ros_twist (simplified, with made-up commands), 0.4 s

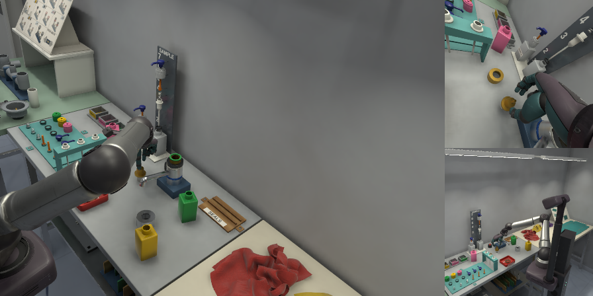R 564 33 85, 0 0 -100, 80 60 0, 37, tips 15 21 124, 23 73 125, 6 73 126, -10 40 66, -22 39 60. Base. Camera -160 -702 857, 72 41 -55, 56 -82 13

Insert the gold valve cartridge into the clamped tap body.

twist: {linear: {x: 0.000, y: 0.001, z: -0.056}, angular: {x: 0.00, y: 0.00, z: 0.00}}
gripper: {position: 0.023}
thumb: {thumb_x: 0.000, thumb_y: 0.019, thumb_z: 0.000}
index: {index_x: 0.000, index_y: -0.017, index_z: 0.000}
middle: {middle_x: 0.002, middle_y: -0.025, middle_z: -0.002}
ring: {ring_x: 0.000, ring_y: 0.000, ring_z: 0.000}
little: {little_x: 0.000, little_y: 0.000, little_z: 0.000}
cmd_vel: {linear: {x: 0.000, y: 0.000}, angular: {z: 0.000}}
